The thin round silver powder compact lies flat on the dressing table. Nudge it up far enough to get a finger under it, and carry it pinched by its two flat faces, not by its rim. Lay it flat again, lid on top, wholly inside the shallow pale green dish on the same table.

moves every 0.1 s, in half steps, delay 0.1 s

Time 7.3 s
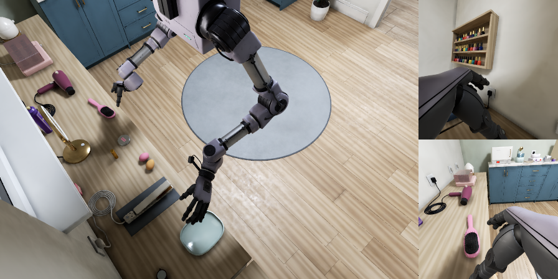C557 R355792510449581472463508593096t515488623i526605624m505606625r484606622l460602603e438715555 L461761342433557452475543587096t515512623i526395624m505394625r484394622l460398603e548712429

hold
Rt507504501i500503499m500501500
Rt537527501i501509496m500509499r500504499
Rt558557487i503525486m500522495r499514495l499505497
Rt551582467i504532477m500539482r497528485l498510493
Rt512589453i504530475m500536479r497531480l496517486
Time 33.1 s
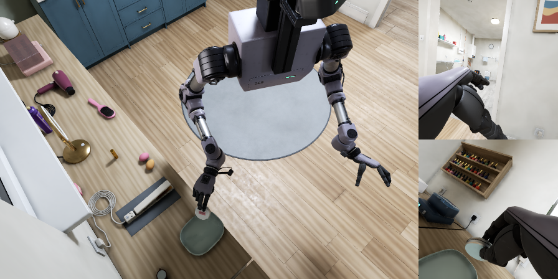C557 R477792354477574437474433430011t514531624i521556626m505556625r488543556l472540551e464748475 L662800379510557418412543519096t515512623i526395624m505394625r484394622l460398603e628750498

hold
hold
hold
R496514485
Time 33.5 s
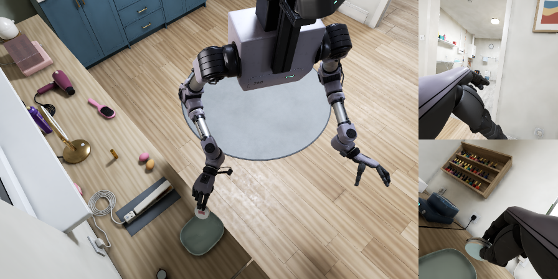C557 R476792354477574437474433430011t514531624i521556626m505556625r488543556l472540551e463748475 L662800379510557418412543519096t515512623i526395624m505394625r484394622l460398603e627750498

R494530468501500498500
R493542455503500500500
R492546450503500500500t503519494i499488495m500494497
R492548450504500498500
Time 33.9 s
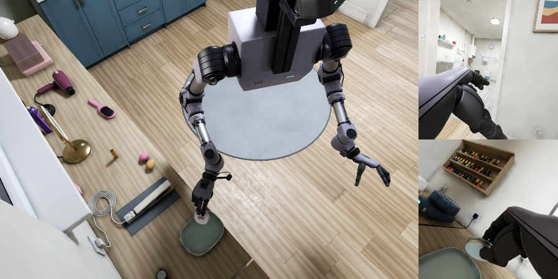C557 R475798348477575438474434430011t514531624i521556626m505556625r488543556l472540551e464751469 L662800379510557418412543519096t515512623i526395624m505394625r484394622l460398603e627750498

R492546454
R492542464
R495540474
R497536483501498498500
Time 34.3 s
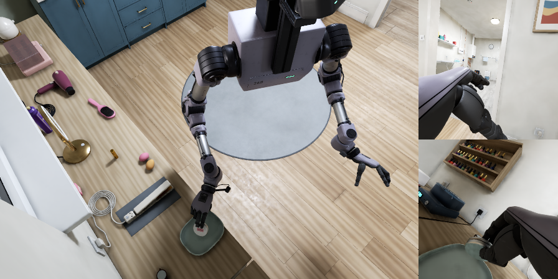C557 R474808339478576439474435429011t514530624i521556626m505556625r488543556l472540551e468755459 L662800379510557418412543519096t515512623i526395624m505394625r484394622l460398603e627750498

R499532492
R498526496
R500520497
hold
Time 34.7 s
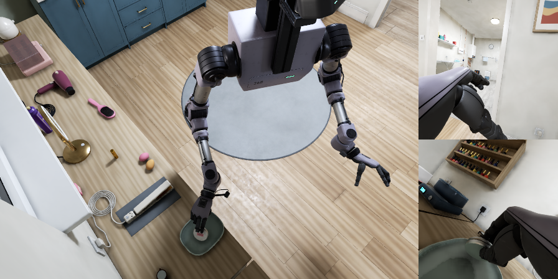C557 R473815336479577439474436428011t514530624i521556626m505556625r488543556l472540551e471757455 L662800379510557418412543519096t515512623i526395624m505394625r484394622l460398603e627750498

R500504500
hold
hold
R500498500t503514496i499491496m500495498
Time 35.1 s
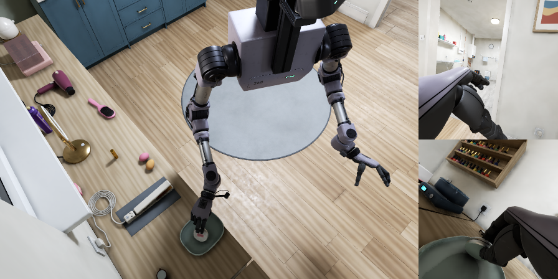C557 R473816336479577439474436428011t514531624i521556626m505556625r488543556l472540551e471757455 L662800379510557418412543519096t515512623i526395624m505394625r484394622l460398603e627750498

R498498499t501505499i500497499m500498499
R498498499502500501500t500499500i500501500m500501500
R500500500
R502504504t500499500i500501500m500501500
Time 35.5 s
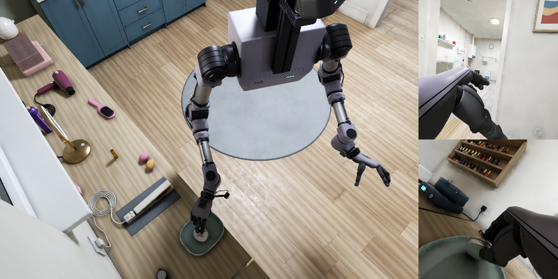C557 R473816336478577440474436428013t515529625i521557626m505557625r488543556l472540551e471757455 L662800379510557418412543519096t515512623i526395624m505394625r484394622l460398603e627750498

R503510510501502498500i500501500m500501500
R503516512t500498500i500503500m500503500
R503518512503500500500t500494500i501507500m500508500r500499503l500499502
R504518511t500491499i501512499m500511500r500499505l500499504
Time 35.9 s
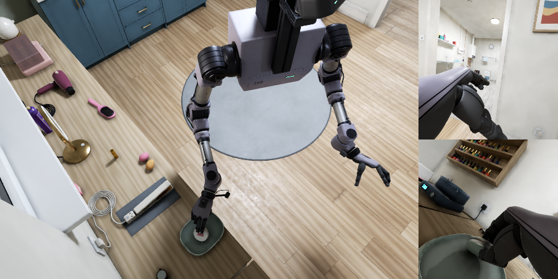C557 R474818338478577440473437428016t514528625i521559626m505559625r488543556l472540551e472757455 L662800379510557418412543519096t515512623i526395624m505394625r484394622l460398603e627750498

R504516508503500500500i501512499m500511500r500499505l501498505
R504514505r500499506l500499505
R502510504501500498500t501499500i500503500r500499505l500499504
R502506507r500499504l500500503
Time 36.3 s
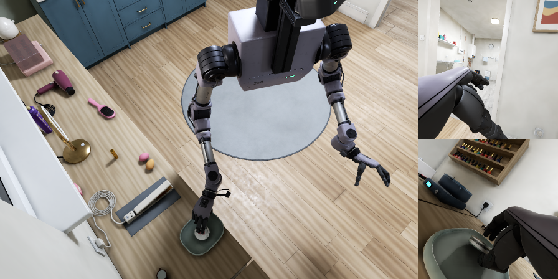C557 R474821339479578442473438426037t514519624i523571625m505571625r488541561l473538556e474757456 L662800379510557418412543519096t515512623i526395624m505394625r484394622l460398603e627750498

R504502511r500499503
R505500514
R505498514
R504498515
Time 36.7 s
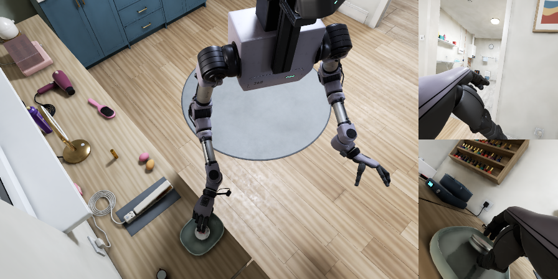C557 R475822341479579442473438426038t515519624i523572625m505572625r489540566l473538559e475757457 L662800379510557418412543519096t515512623i526395624m505394625r484394622l460398603e627750498

R505496516t500501500
R507488520t500502500
R507482520t500503500
R505486514
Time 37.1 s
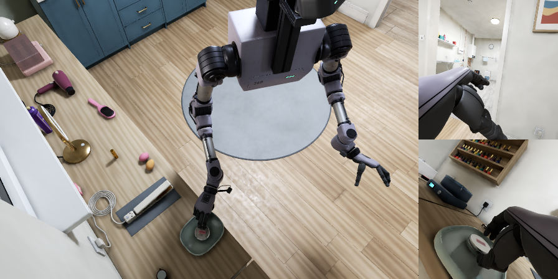C557 R476821345479579442473438426037t515520624i523572625m505572625r489540566l473538559e475757461 L662800379510557418412543519096t515512623i526395624m505394625r484394622l460398603e627750498

hold
hold
hold
R505472514t500497500i500502500m500502500
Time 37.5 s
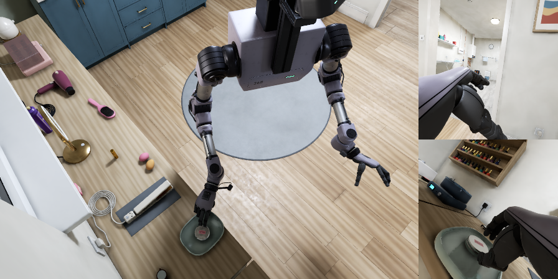C557 R477819347479579442473438426035t515522624i523572625m505572625r489540566l473538559e475756463 L662800379510557418412543519096t515512623i526395624m505394625r484394622l460398603e627750498

R510444530t500494500i501506500m500506500
R512432544499500502500t500491500i501509500m500509500
R514434548495500504500t500489500i501511500m500511500
R517440547493500502500t500488500i501511500m500511500
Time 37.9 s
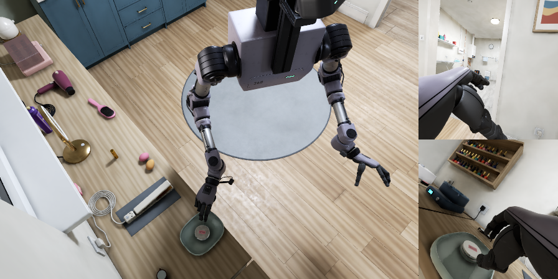C557 R479810352479578442473438426045t515517624i523577625m505577625r489540566l473538559e472753470 L662800379510557418412543519096t515512623i526395624m505394625r484394622l460398603e627750498

R515450544492500501500t500488500i501511500m500511500
R510458537493500502500t500488500i501511500m500511500
R509466529t500489500i501511500m500511500
R505480516497500500500t500489500i501511500m500511500
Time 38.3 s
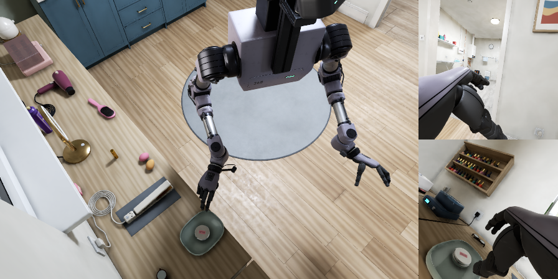C557 R482798361477575438474434429073t515503624i525591626m505591625r489540566l473538559e474748482 L662800379510557418412543519096t515512623i526395624m505394625r484394622l460398603e627750498

Rt500489499m500511500
Ri501507499m500509500
Rt500496499m500505500
hold
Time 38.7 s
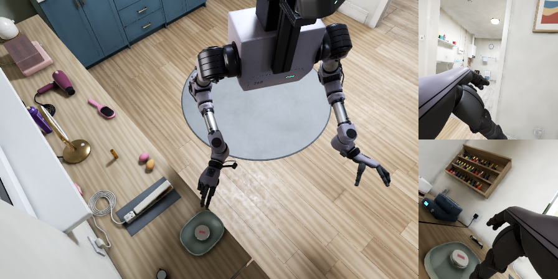C557 R482796363477574437474433430096t515489623i526603625m505604625r489540566l473538559e475747485 L662800379510557418412543519096t515512623i526395624m505394625r484394622l460398603e627750498

hold
hold
hold
hold
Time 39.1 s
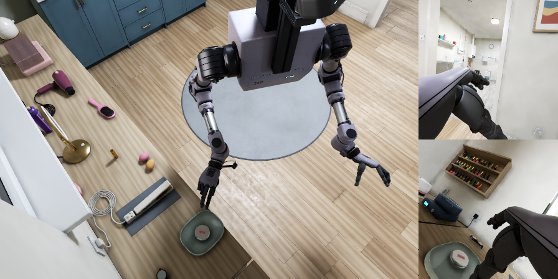C557 R482796363477574437474433430096t515488623i526606624m505606625r489540566l473538559e475747485 L662800379510557418412543519096t515512623i526395624m505394625r484394622l460398603e627750498

hold
hold
hold
hold
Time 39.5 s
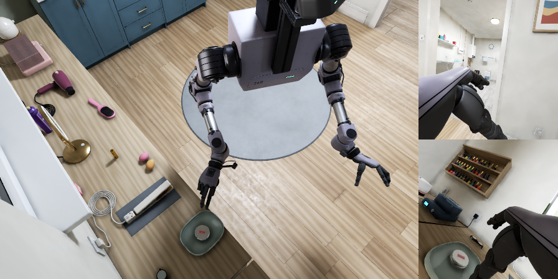C557 R482796363477574437474433430096t515488623i526606624m505606625r489540566l473538559e475747485 L662800379510557418412543519096t515512623i526395624m505394625r484394622l460398603e627750498

done
